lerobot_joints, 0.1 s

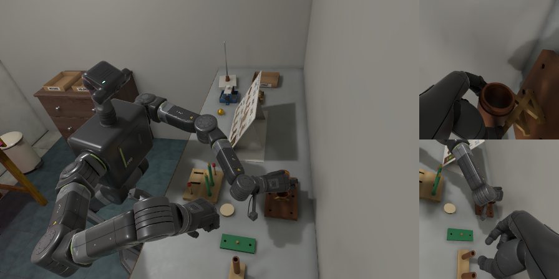R joints 116 50 -79 69 120 -92 -41, 537 -283 312, 0 0 -100, 35 94 0, 11, tips 15 28 125, 15 65 125, 7 43 74, -10 41 66, -22 39 59. L joints 93 -7 -99 42 27 -93 53, 695 95 98, 6 73 -68, -95 -16 -26, 49, tips 15 -13 124, 24 -78 125, 6 -78 125, -10 -43 56, -22 -42 51. Torso joints 213. Base. Camera 757 -578 925, -35 67 -66, 92 37 -12
{"right_j1.pos": 116.1, "right_j2.pos": 49.9, "right_j3.pos": -79.0, "right_j4.pos": 69.0, "right_j5.pos": 119.7, "right_j6.pos": -91.6, "right_j7.pos": -41.4, "right_grip.pos": 11, "right_thumb_x.pos": 15.1, "right_thumb_y.pos": 28.5, "right_thumb_z.pos": 124.6, "right_index_x.pos": 15.3, "right_index_y.pos": 65.3, "right_index_z.pos": 125.2, "right_middle_x.pos": 6.6, "right_middle_y.pos": 43.4, "right_middle_z.pos": 73.6, "right_ring_x.pos": -9.8, "right_ring_y.pos": 40.6, "right_ring_z.pos": 65.5, "right_little_x.pos": -21.7, "right_little_y.pos": 39.1, "right_little_z.pos": 59.3, "left_j1.pos": 92.8, "left_j2.pos": -7.4, "left_j3.pos": -99.3, "left_j4.pos": 41.8, "left_j5.pos": 27.2, "left_j6.pos": -92.7, "left_j7.pos": 52.9, "left_grip.pos": 52, "left_thumb_x.pos": 15.0, "left_thumb_y.pos": -13.3, "left_thumb_z.pos": 124.2, "left_index_x.pos": 24.4, "left_index_y.pos": -77.5, "left_index_z.pos": 125.1, "left_middle_x.pos": 6.2, "left_middle_y.pos": -78.1, "left_middle_z.pos": 125.0, "left_ring_x.pos": -10.3, "left_ring_y.pos": -43.1, "left_ring_z.pos": 55.9, "left_little_x.pos": -22.0, "left_little_y.pos": -41.8, "left_little_z.pos": 50.9, "t1.pos": 212.8, "forward.pos": 0.0, "left.pos": 0.0, "turn_left.pos": 0.0}

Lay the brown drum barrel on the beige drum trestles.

{"right_j1.pos": 116.1, "right_j2.pos": 49.9, "right_j3.pos": -79.0, "right_j4.pos": 68.9, "right_j5.pos": 119.7, "right_j6.pos": -91.6, "right_j7.pos": -41.4, "right_grip.pos": 11, "right_thumb_x.pos": 15.1, "right_thumb_y.pos": 28.6, "right_thumb_z.pos": 124.6, "right_index_x.pos": 15.1, "right_index_y.pos": 65.8, "right_index_z.pos": 125.1, "right_middle_x.pos": 6.5, "right_middle_y.pos": 43.8, "right_middle_z.pos": 73.0, "right_ring_x.pos": -9.8, "right_ring_y.pos": 40.6, "right_ring_z.pos": 65.4, "right_little_x.pos": -21.4, "right_little_y.pos": 39.1, "right_little_z.pos": 59.1, "left_j1.pos": 92.8, "left_j2.pos": -7.4, "left_j3.pos": -99.3, "left_j4.pos": 41.8, "left_j5.pos": 27.3, "left_j6.pos": -92.6, "left_j7.pos": 53.0, "left_grip.pos": 53, "left_thumb_x.pos": 14.9, "left_thumb_y.pos": -12.1, "left_thumb_z.pos": 124.3, "left_index_x.pos": 24.4, "left_index_y.pos": -78.8, "left_index_z.pos": 125.1, "left_middle_x.pos": 6.1, "left_middle_y.pos": -79.4, "left_middle_z.pos": 125.0, "left_ring_x.pos": -10.6, "left_ring_y.pos": -42.6, "left_ring_z.pos": 55.6, "left_little_x.pos": -21.5, "left_little_y.pos": -41.3, "left_little_z.pos": 51.3, "t1.pos": 212.7, "forward.pos": 0.0, "left.pos": 0.0, "turn_left.pos": 0.0}
